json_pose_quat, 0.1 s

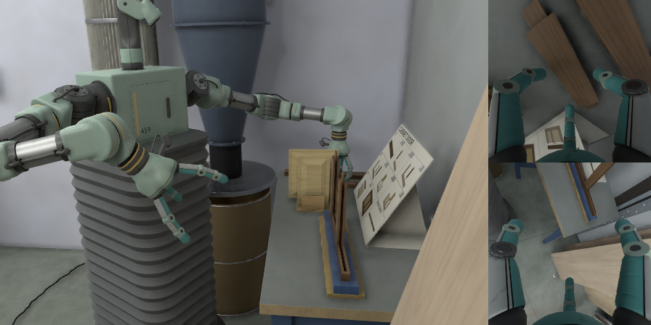R 456 -218 261, 30 63 -71, 94 -30 13, 142, tips 0 -82 147, 71 41 147, -71 41 147. L 389 672 46, 0 0 -100, -20 98 0, 82, tips 0 49 147, 42 -24 147, -42 -24 147. Base. Camera 1016 -778 600, -58 76 -31, 80 60 -2
{"right": {"position": [0.456, -0.218, 0.261], "rotation": [0.170, -0.733, -0.565, -0.338], "gripper": 0.142, "thumb": [0.000, -0.082, 0.147], "index": [0.071, 0.041, 0.147], "middle": [-0.071, 0.041, 0.147]}, "left": {"position": [0.389, 0.672, 0.046], "rotation": [0.001, -0.100, 0.995, -0.001], "gripper": 0.082, "thumb": [0.000, 0.049, 0.147], "index": [0.042, -0.024, 0.147], "middle": [-0.042, -0.024, 0.147]}, "base": [0.000, 0.000, 0.000]}

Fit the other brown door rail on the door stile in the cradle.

{"left": {"position": [0.389, 0.670, 0.046], "thumb": [0.000, 0.050, 0.147], "index": [0.042, -0.025, 0.147], "middle": [-0.042, -0.025, 0.147]}}
